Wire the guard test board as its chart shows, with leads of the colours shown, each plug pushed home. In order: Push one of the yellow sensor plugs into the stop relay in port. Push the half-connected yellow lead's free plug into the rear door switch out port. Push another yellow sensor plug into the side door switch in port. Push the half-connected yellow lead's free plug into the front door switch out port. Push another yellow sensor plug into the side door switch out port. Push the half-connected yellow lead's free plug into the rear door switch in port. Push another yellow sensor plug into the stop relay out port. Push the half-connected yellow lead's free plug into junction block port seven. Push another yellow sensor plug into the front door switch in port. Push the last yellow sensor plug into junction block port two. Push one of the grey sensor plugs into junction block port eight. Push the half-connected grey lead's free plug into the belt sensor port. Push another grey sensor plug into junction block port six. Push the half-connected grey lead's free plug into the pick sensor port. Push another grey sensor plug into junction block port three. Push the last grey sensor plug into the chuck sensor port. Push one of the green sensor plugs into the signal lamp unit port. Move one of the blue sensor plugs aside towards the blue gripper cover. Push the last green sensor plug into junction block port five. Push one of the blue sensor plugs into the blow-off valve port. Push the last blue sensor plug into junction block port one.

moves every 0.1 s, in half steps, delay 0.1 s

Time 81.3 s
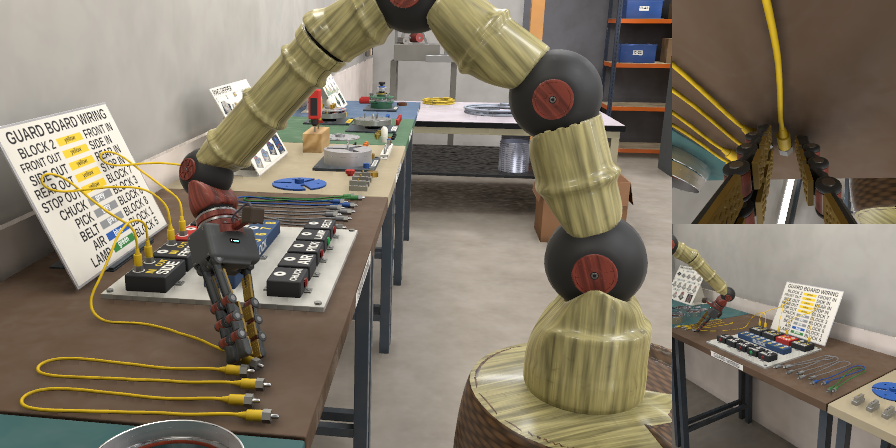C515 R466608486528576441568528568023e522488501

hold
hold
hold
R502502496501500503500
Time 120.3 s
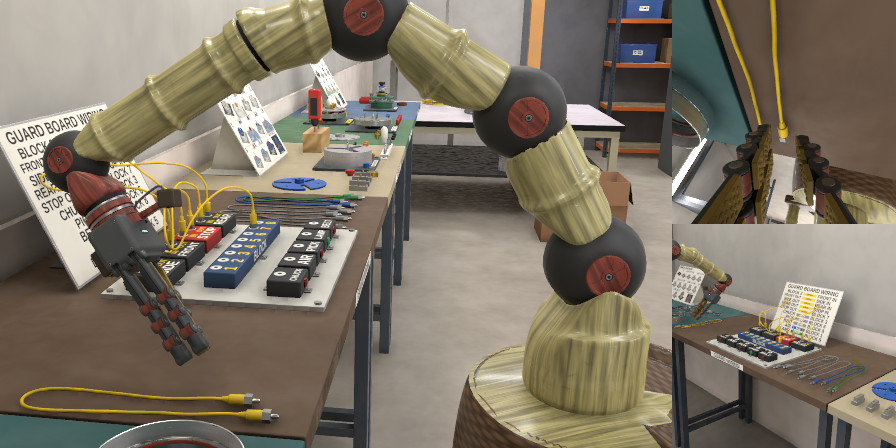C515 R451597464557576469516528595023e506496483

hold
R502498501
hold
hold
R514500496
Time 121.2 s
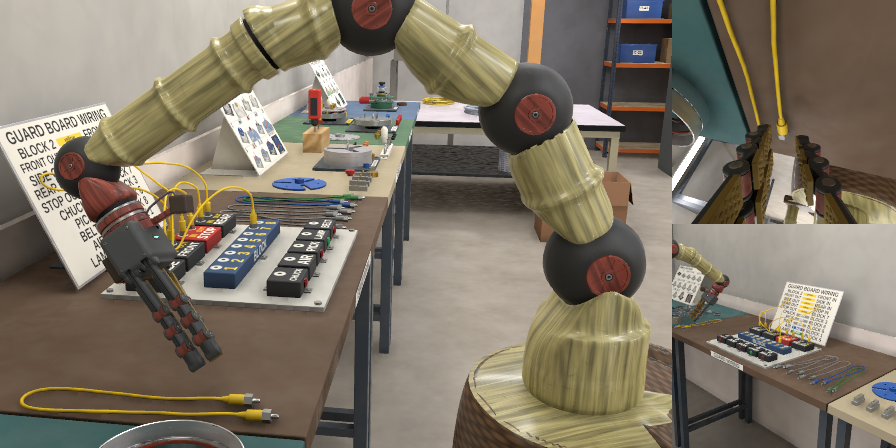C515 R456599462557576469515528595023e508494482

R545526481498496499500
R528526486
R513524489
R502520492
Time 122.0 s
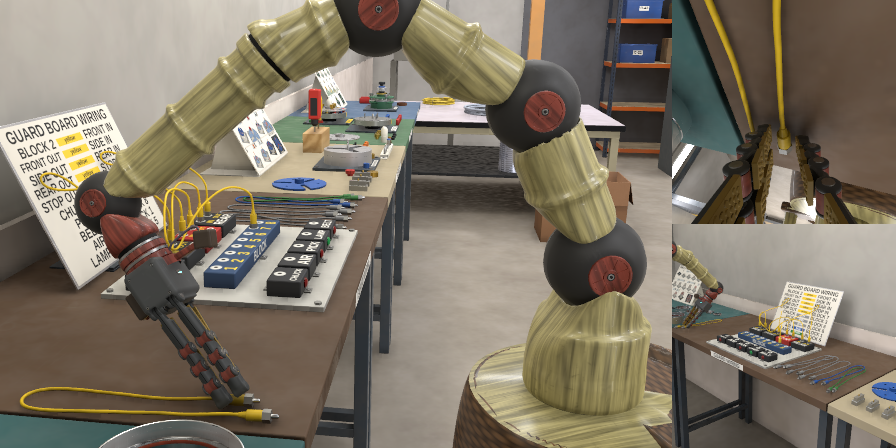C515 R464608458558575470513528595023e510494479

R503502499500500500477
hold
hold
hold
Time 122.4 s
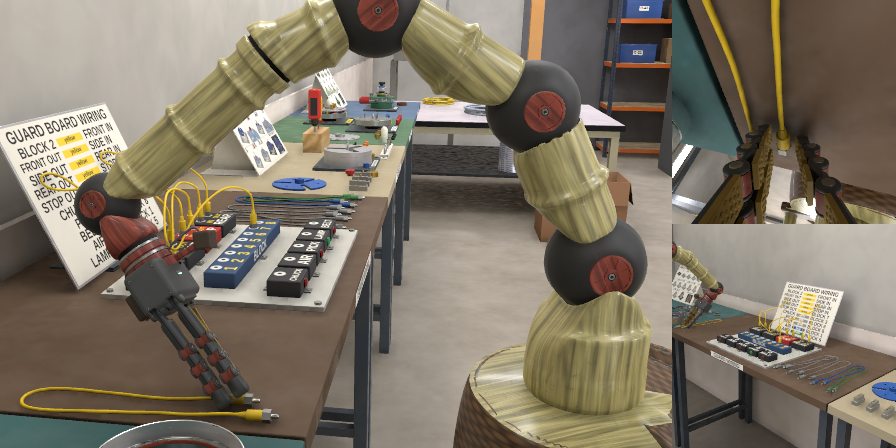C515 R464608458559575470513528595022e509495479

hold
hold
hold
hold
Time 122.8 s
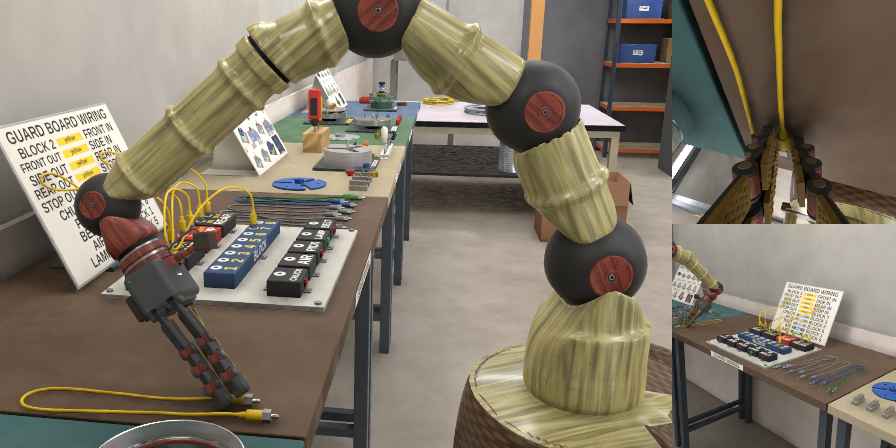C515 R464609457558575470513528595013e509495479

hold
hold
R501476507504500502500
R499450515503500506500
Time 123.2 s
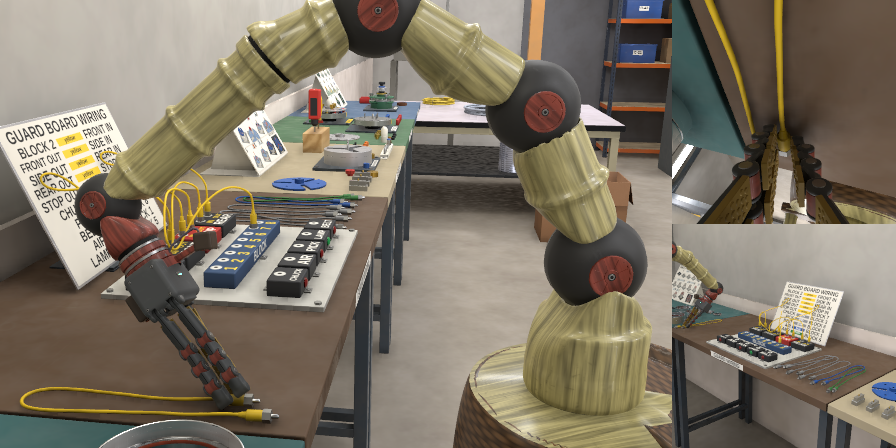C515 R464608457558575470513528595012e509495479

R495416525505502516500
R493398533505504523500
R488392546507506529500
R483400559509506530500
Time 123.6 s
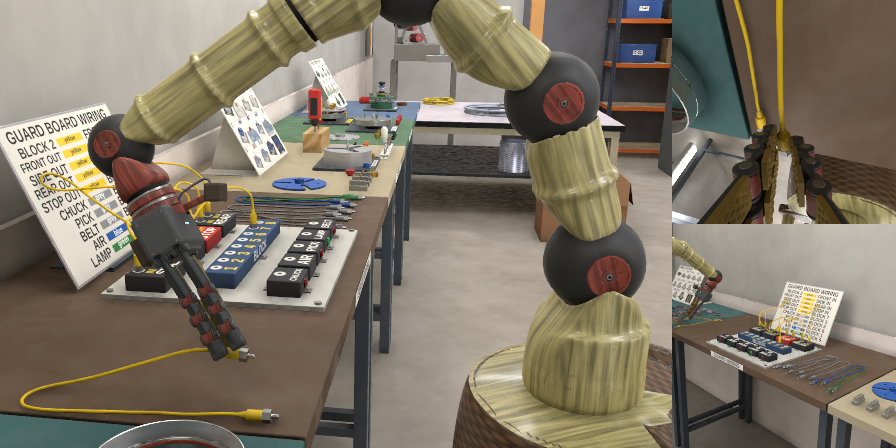C515 R462592463548583471511526596012e520485481

R476412573510506531500
R468422583510504531500
R468436592510504531500
R467446598511504534500
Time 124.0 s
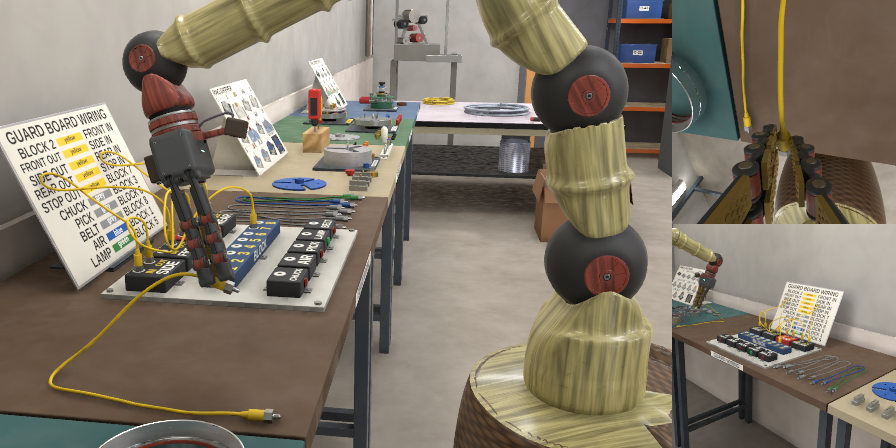C515 R457575478527593475510523597012e535475484

R465456602511506534500
R463464605511506534500
R461474609510506535500
R460482610510506535500
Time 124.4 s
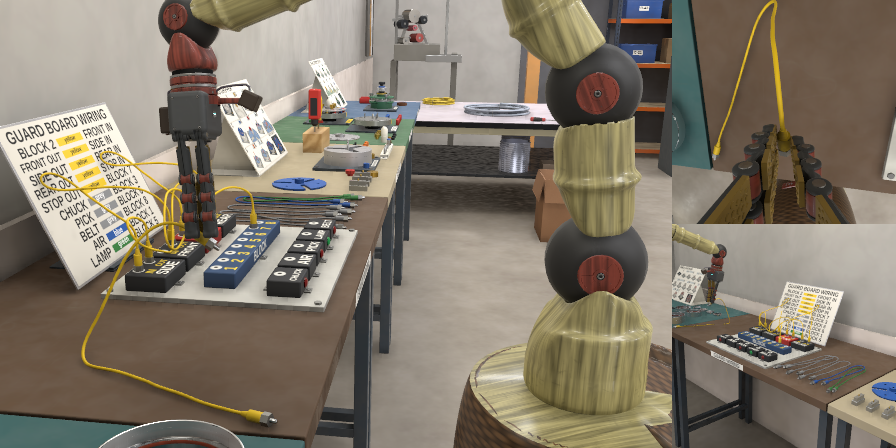C515 R449567499504598481509519598012e544472488

R463488610510506535500
R461492609513506535500
R460494610513506535500
R460494610512506536500
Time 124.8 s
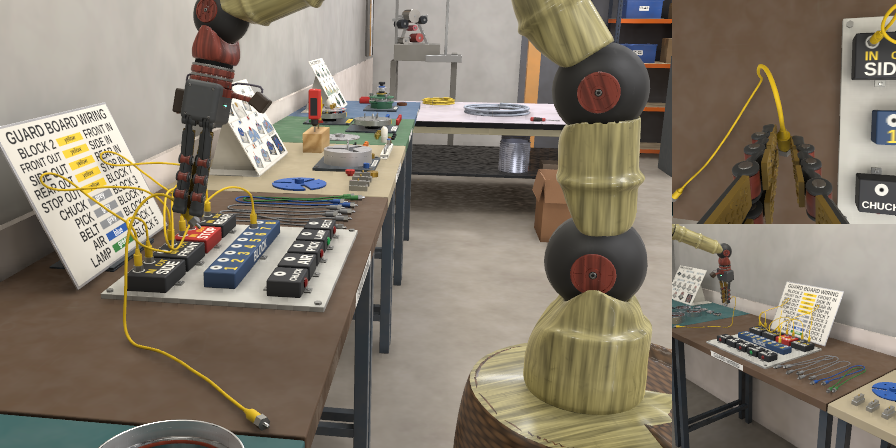C515 R440565522480597488509514599012e549471493

R460496610512506536500
R460496610512506536500
R461496609510508535500
R461500609510508535500
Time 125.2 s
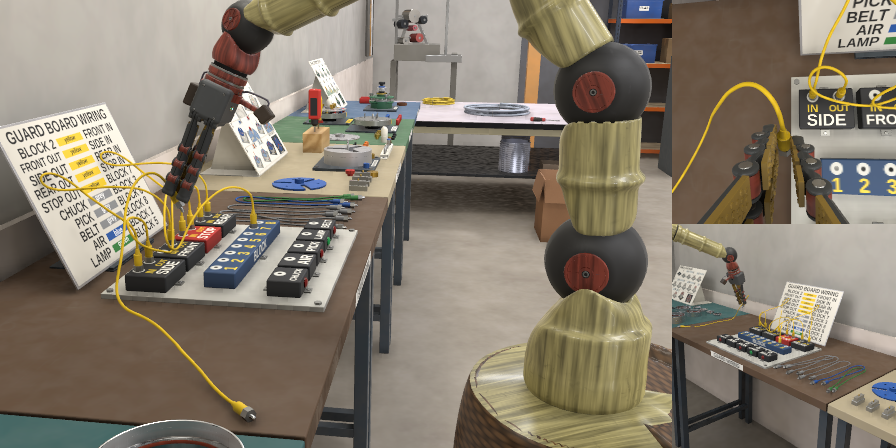C515 R432564545456590496510510599012e550472498

R459506608512506536500
R461514604511506534500
R465524593510506531500
R473536579510506528500
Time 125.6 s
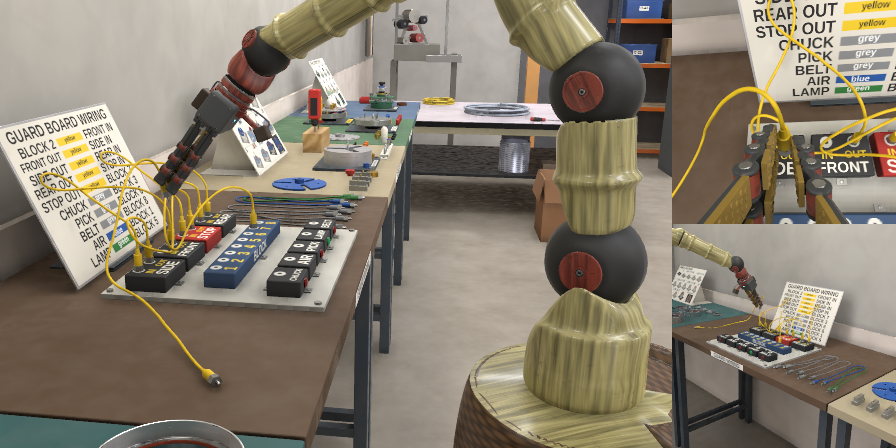C515 R423566567437578503512506599012e547476505

R479544559509506525500
R485552544506504522500
R491560529506504519500
R497570519505504516500
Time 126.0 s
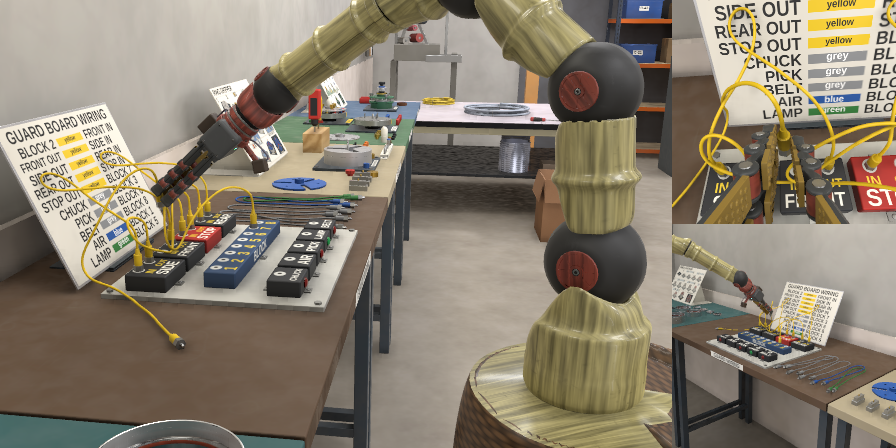C515 R419576579426566509514503599012e544483512

R501568507505504512500
R502558501
R502534496501500503500
hold
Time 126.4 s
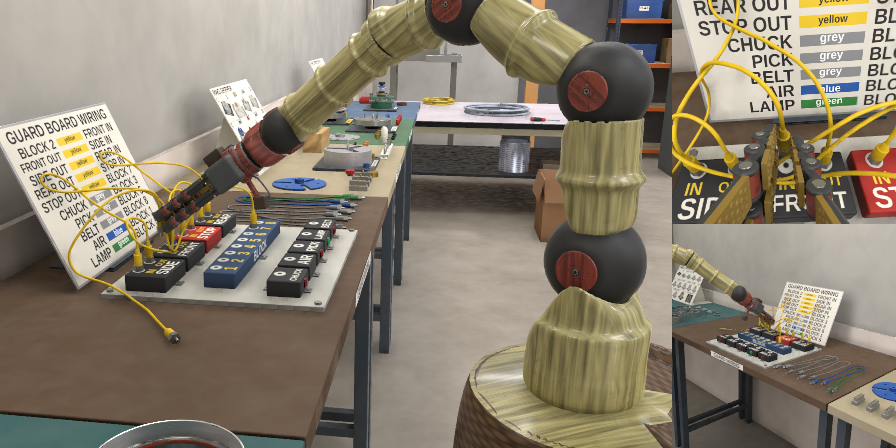C515 R418589581422561512516502599012e542492514

R504500497
hold
hold
hold
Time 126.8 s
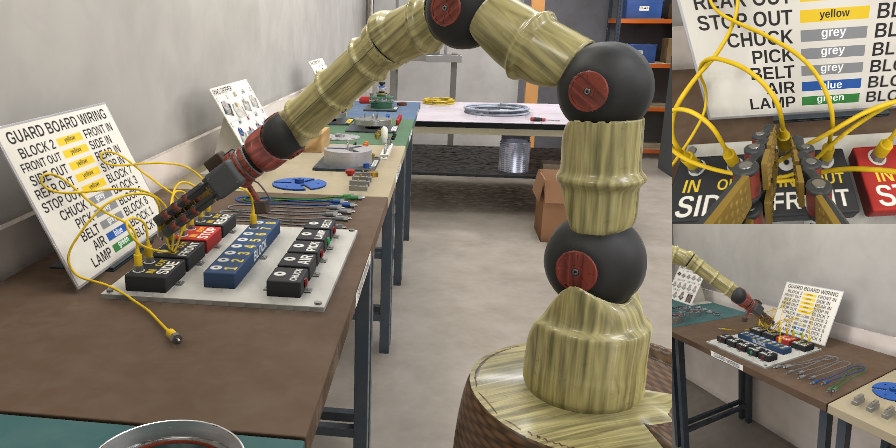C515 R419590581421561511516502599012e542493515

hold
R502496496
hold
hold
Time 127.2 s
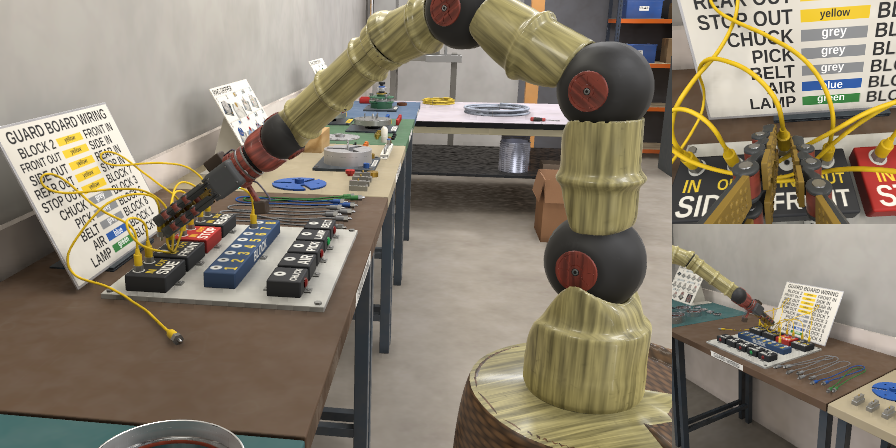C515 R418590581421561511516502599012e542493515

hold
hold
hold
hold
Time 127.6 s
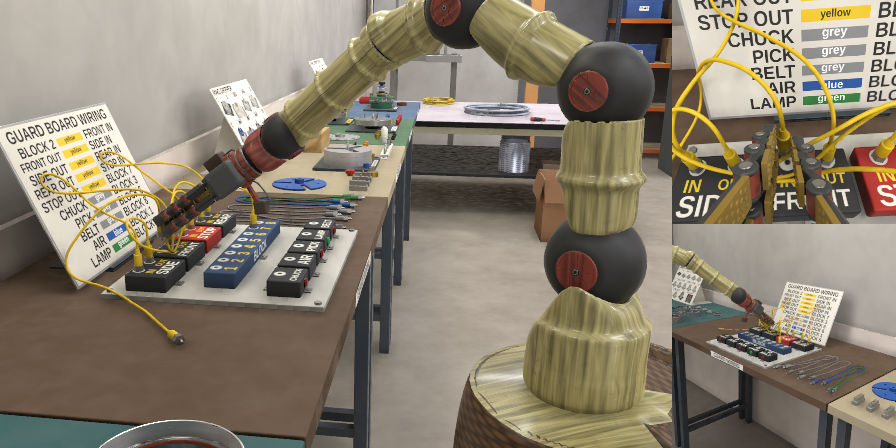C515 R418590581421561511516502599012e542493515

hold
hold
hold
R503508499496504503500
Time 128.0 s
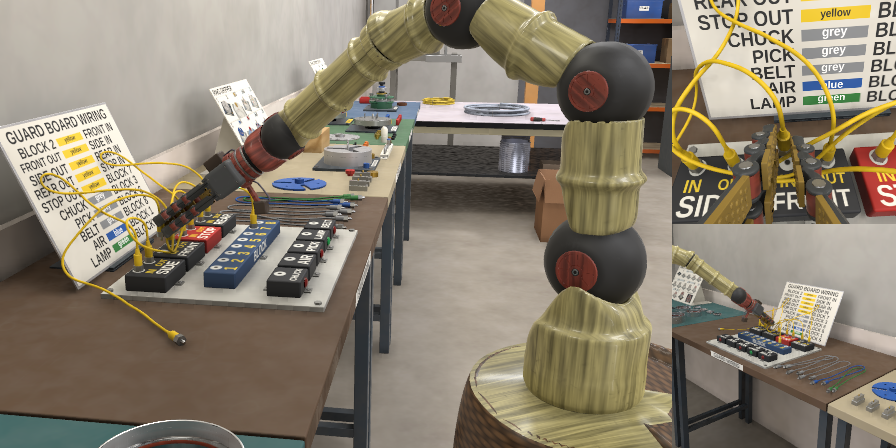C515 R418590581421561511516502599012e542493515

R503520499491508504500
R504522497e488512509
R504514497
R504510500500500500500
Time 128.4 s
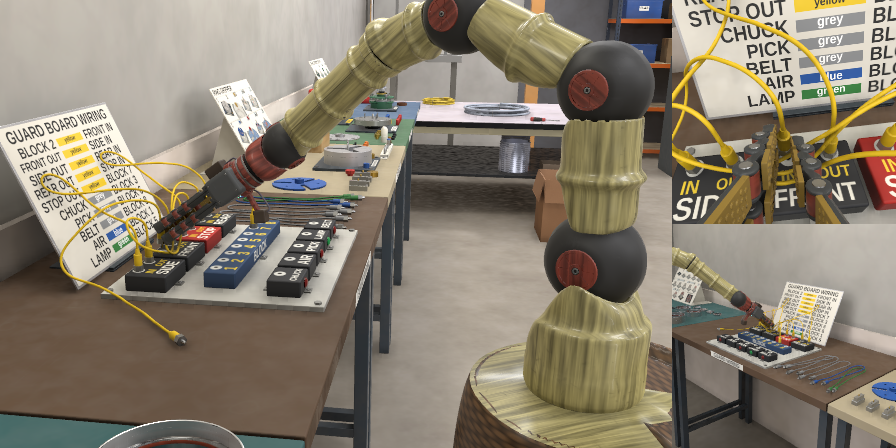C515 R419594581421560512519506598012e541495515

R504510497
R503508499
R504506497
R504508497
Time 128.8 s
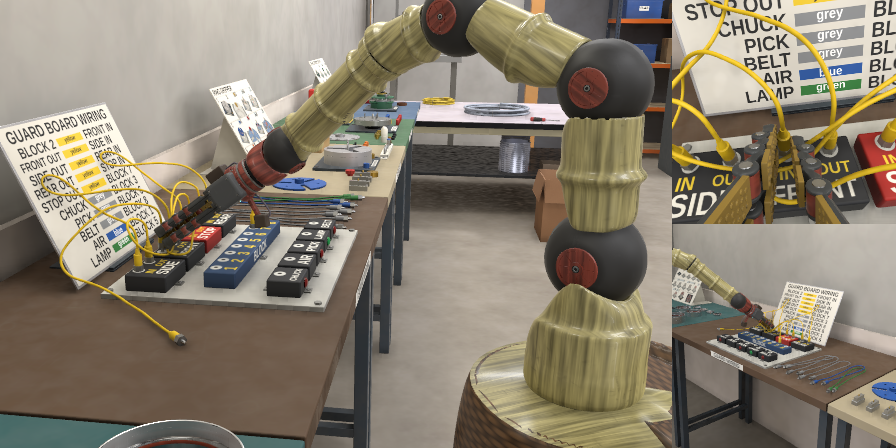C515 R419596581421560512519506598012e540496516

hold
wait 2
R502512496
R505518496
R505524496
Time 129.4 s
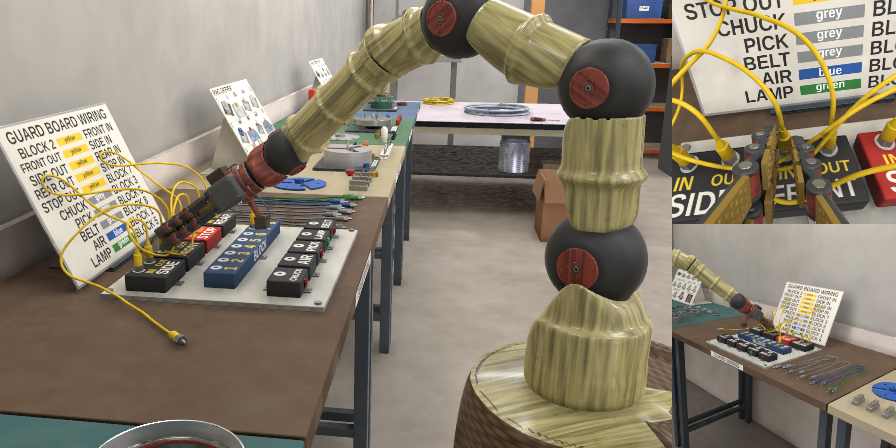C515 R419596581420559512519506598012e540497516

R505528496
R505528496
hold
R503520495
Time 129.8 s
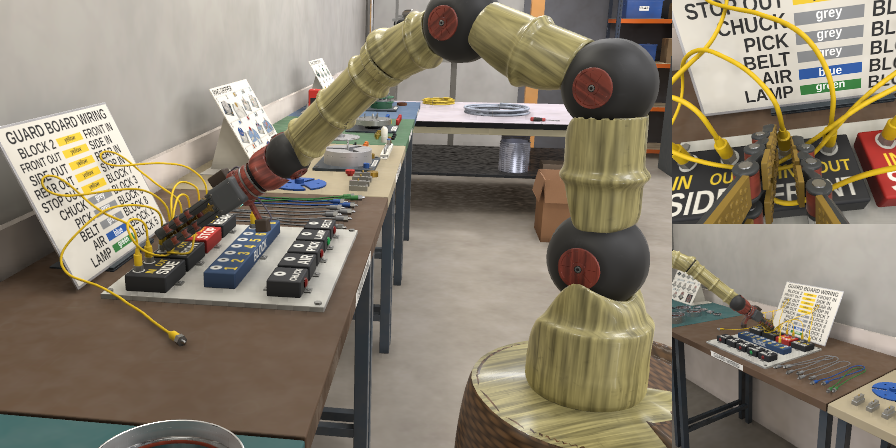C515 R419597581419558512519507598012e540498516

R502510496
R502506496
R502502496
R502500496
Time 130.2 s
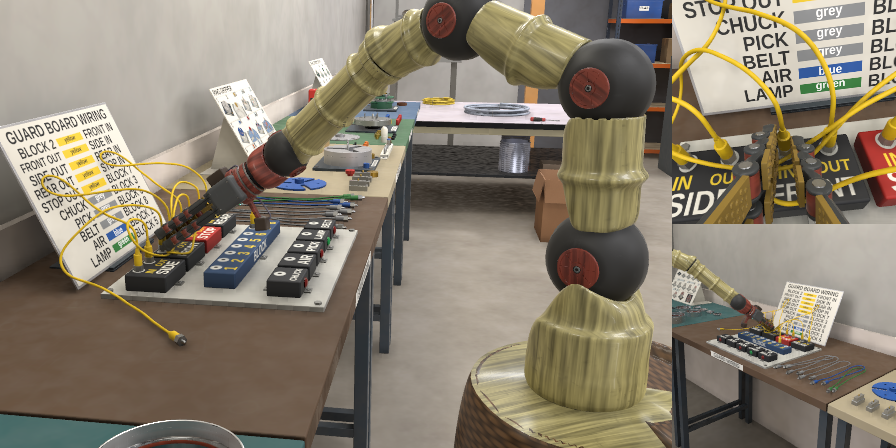C515 R419597581420559512519507598012e540497516

hold
hold
R503500495500500500511
hold
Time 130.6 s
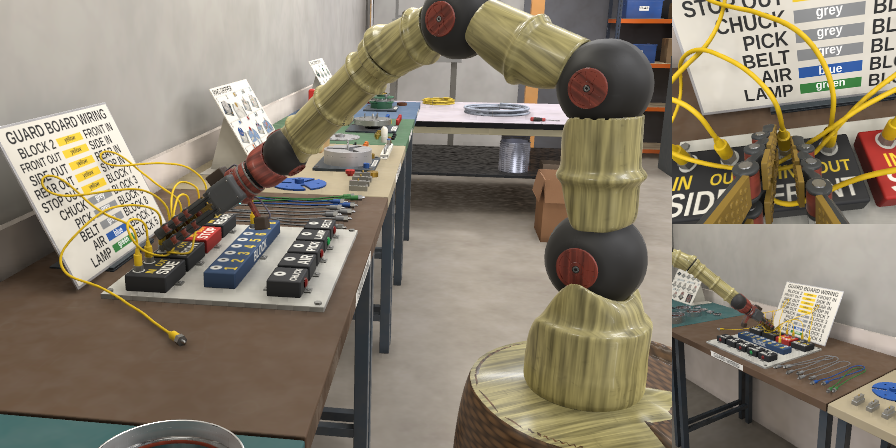C515 R419597581421560512519507598012e540497516

hold
hold
hold
hold
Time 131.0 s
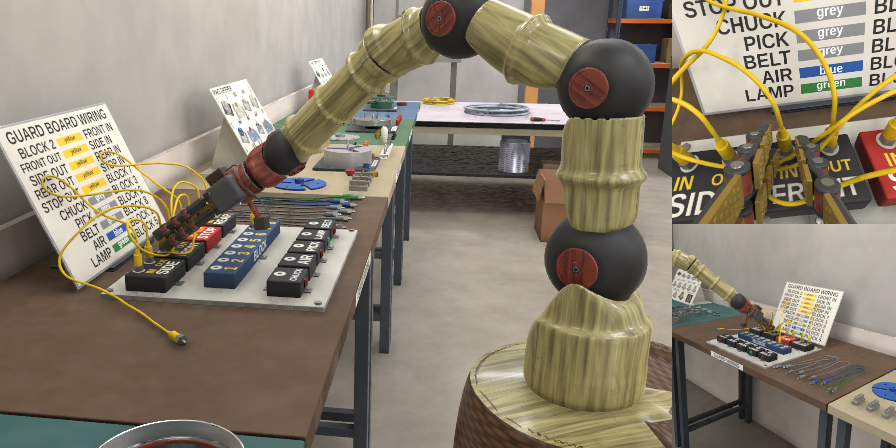C515 R419597581421560512519507598022e540497516

R501500498501498498500
R501498498502498492500
R500496500501496485500
R498492499503494479500
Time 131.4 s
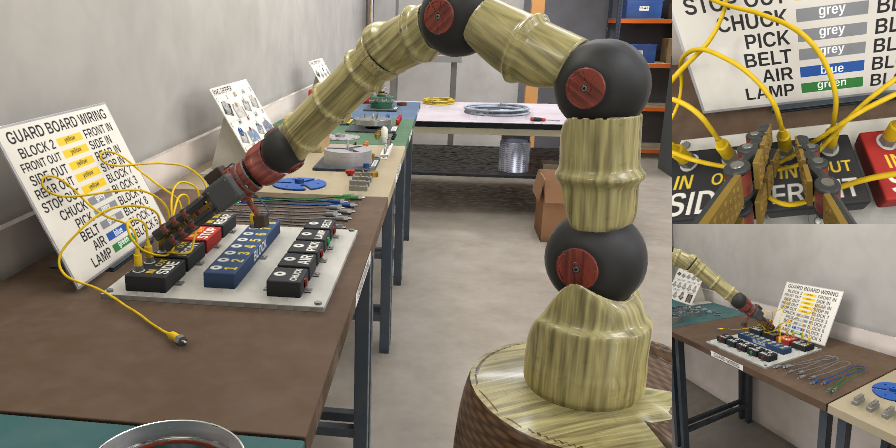C515 R418597581423562511519505598022e540496516

R497492501505494478500
R499490502505494482500
R500490500502496488500
hold
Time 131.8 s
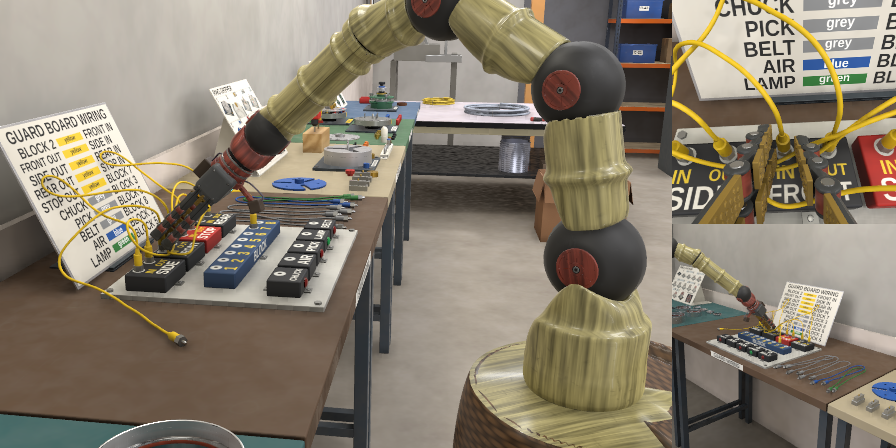C515 R418596581431572510515500599023e535490518

hold
hold
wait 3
R503494499
hold
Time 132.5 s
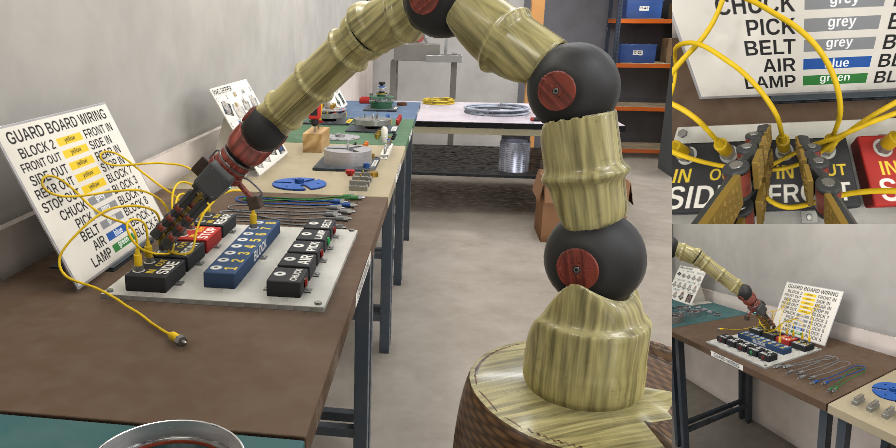C515 R417595581432573510514500599023e535490518

hold
hold
R501500498
R501500498500500500476
hold
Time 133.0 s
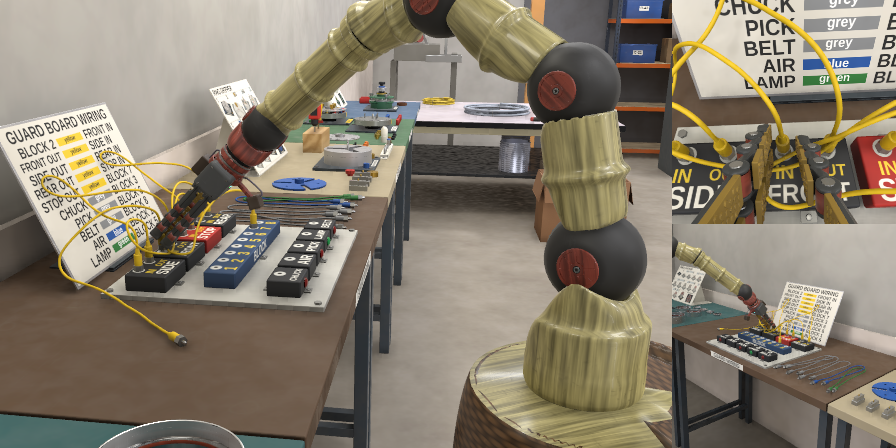C515 R417595581432573510514500599023e535490518

hold
hold
hold
hold
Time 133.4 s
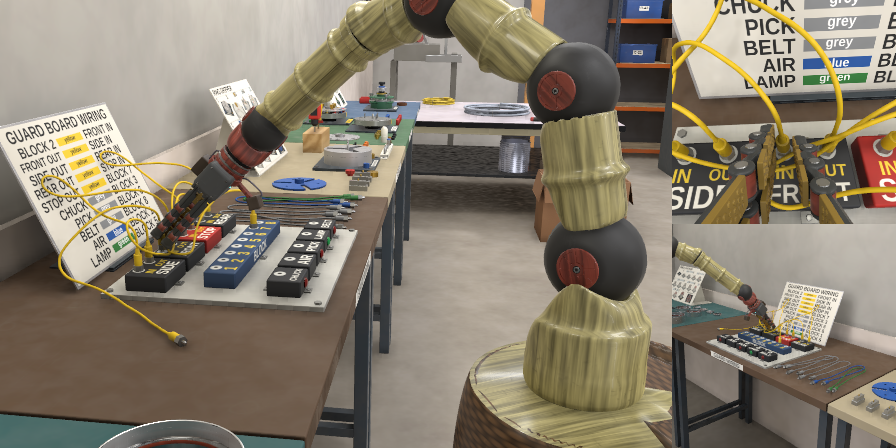C515 R417596581432573510514500599014e535490519

hold
hold
hold
hold
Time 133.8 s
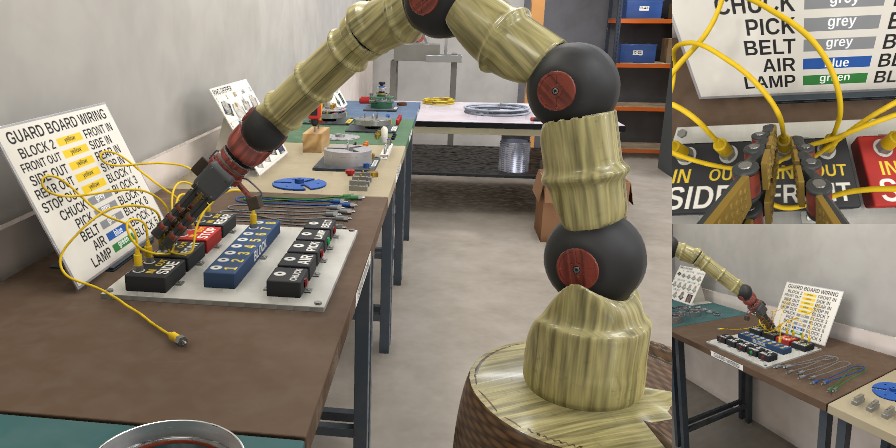C515 R417596581432573510514500599012e534490518

R504504497
R505510498
R505520498
R505528498
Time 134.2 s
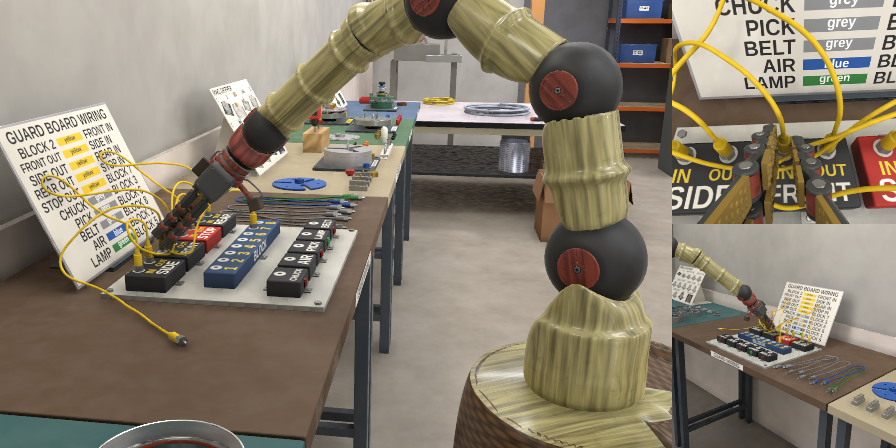C515 R418596581431572510514500599012e535490518

R505530498
R504524497
R504510497
R504500497
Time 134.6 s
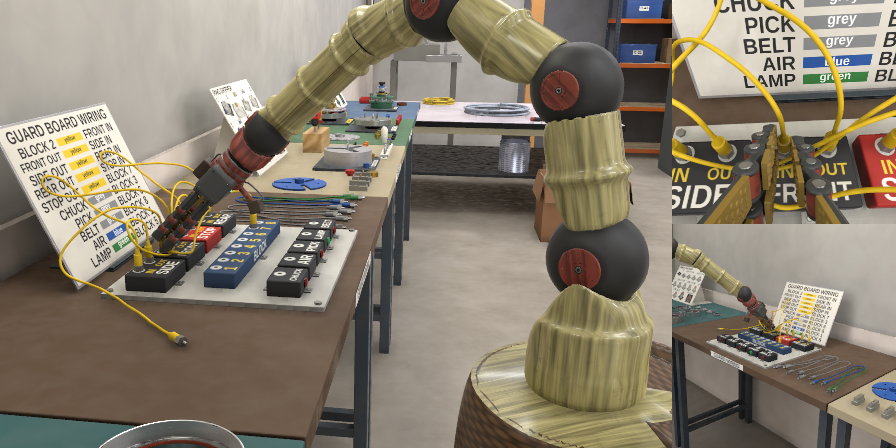C515 R418597581431572509514501599012e534491519

R504494497
R504490497
R504488497
hold
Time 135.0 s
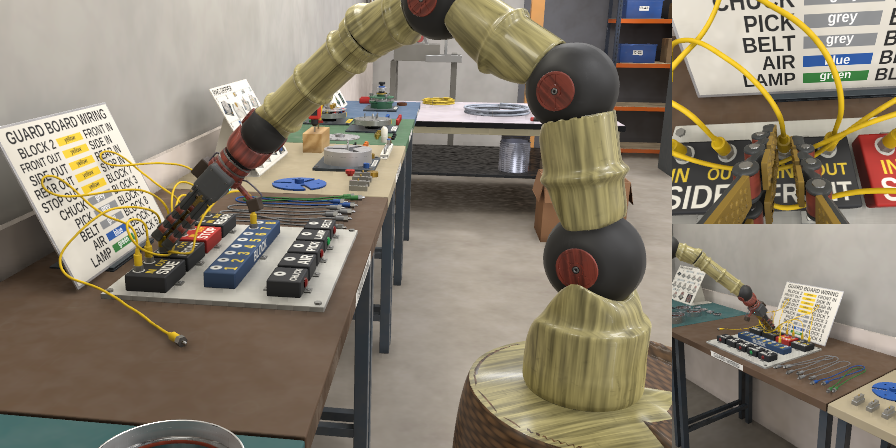C515 R417597581433573509515501599012e534490519

hold
R505488498501500503511
hold
hold
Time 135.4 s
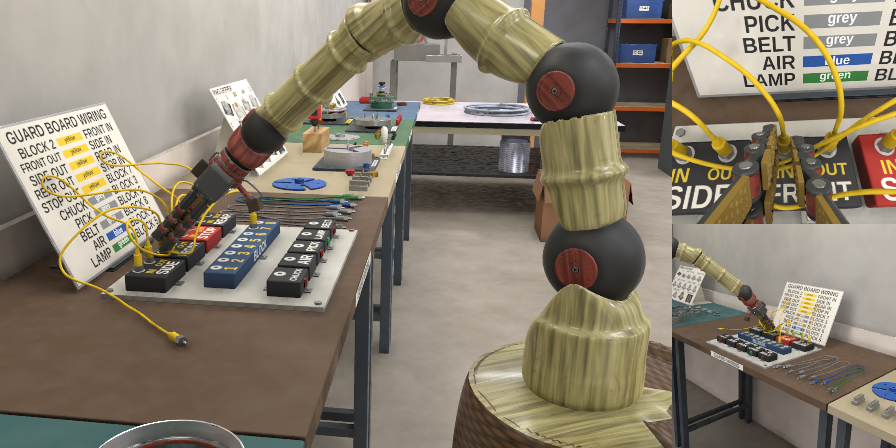C515 R417596581432573510515501599012e535490518

hold
hold
hold
R505494498
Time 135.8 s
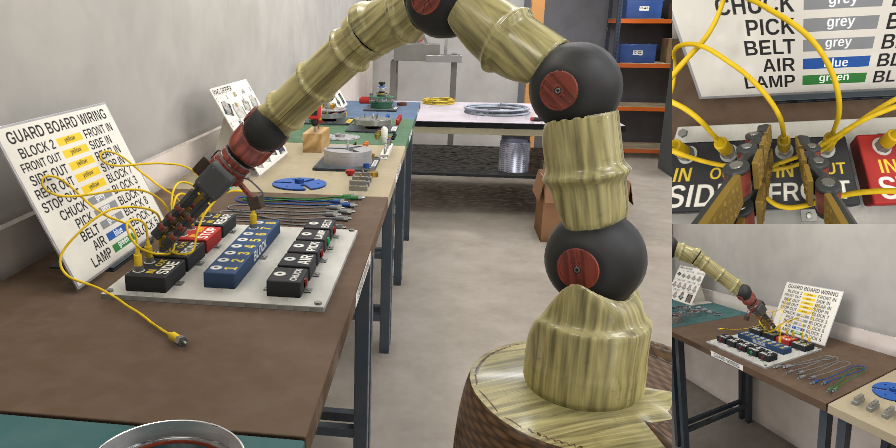C515 R418595581432573510515500599023e535490518

R514482496
R525468496
R533458493
R535446494497500496500
